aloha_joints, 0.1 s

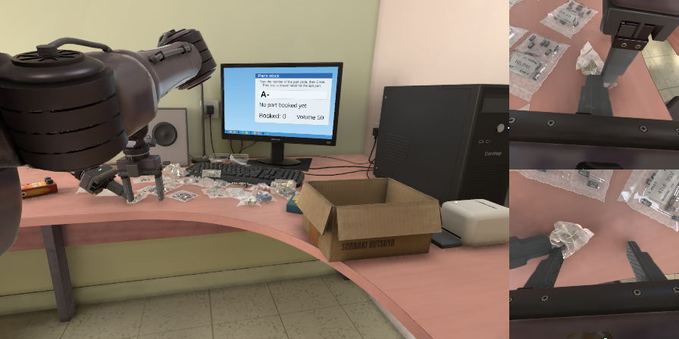R joints 108 20 -120 78 -73 16 -26, 574 -149 21, 5 -8 -100, -14 -99 7, 80. L joints 92 12 -129 57 9 51 -95, 601 -90 17, -14 -84 -52, -99 17 0, 0. Torso joints 540. Camera -236 -384 321, 96 -10 -26, -10 -99 1
[1.602, 0.202, -2.257, 0.998, 0.159, 0.896, -1.659, 0.00, 1.890, 0.352, -2.089, 1.363, -1.270, 0.285, -0.448, 0.73, 0.540]

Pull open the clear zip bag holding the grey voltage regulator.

[1.601, 0.200, -2.261, 0.996, 0.155, 0.899, -1.660, 0.00, 1.892, 0.359, -2.090, 1.366, -1.272, 0.283, -0.448, 0.73, 0.540]
